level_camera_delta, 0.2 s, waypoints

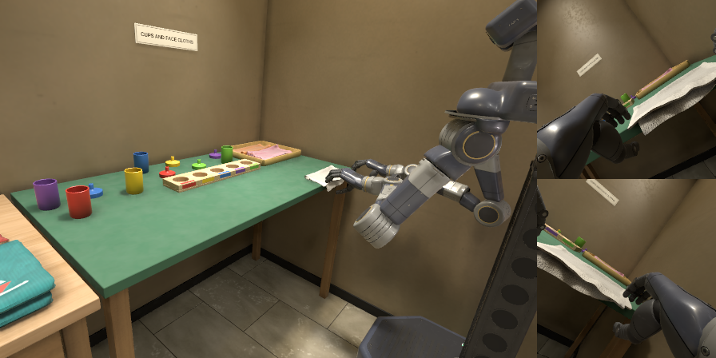R 439 409 1304, -58 70 42, -54 -72 44, 48, tips 15 15 124, 21 78 125, 4 78 126, -12 79 121, -28 81 109. L 299 404 1136, -53 69 49, 54 72 -43, 42, tips 15 -18 124, 21 -75 125, 4 -75 125, -13 -75 122, -28 -78 110. Base. Camera 417, 2 33 94, 100 -7 0

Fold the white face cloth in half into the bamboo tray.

R500503500500500500499t500500500i500500500m500500500r500501500l500500500 L500503500t500500500i500500500m500500500r500500500l500500500 B500500500
